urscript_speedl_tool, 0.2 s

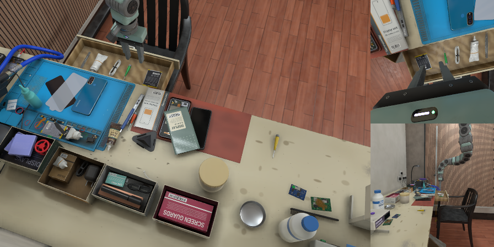R -190 826 697, -1 100 0, -95 -1 31, 42. Camera 966, 0 89 45, 100 0 0

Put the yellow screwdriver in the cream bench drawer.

speedl(in_tool([0.087, -0.223, -0.004, 0.00, 0.00, 0.00]), a=5)
rq_move(158)
